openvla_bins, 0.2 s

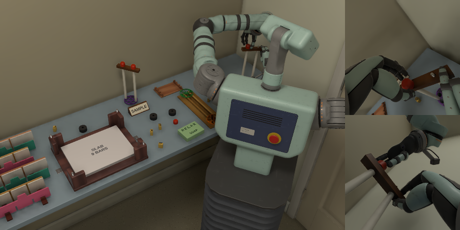R 445 -330 1934, -8 -65 75, 0 -75 -66, 2, tips 13 29 104, 13 48 106, 5 38 53. L 373 -346 1909, -1 75 67, 50 58 -65, 32, tips 12 -17 105, 20 -61 106, 5 -61 106. Base. Camera 1221, 0 -75 -66

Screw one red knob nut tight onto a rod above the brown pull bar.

128 128 128 128 128 128 0 128 128 128 128 128 128 128 128 128 128 128 128 127 128 129 72 128 123 128 128 132 128 128 133 128 128 128 128
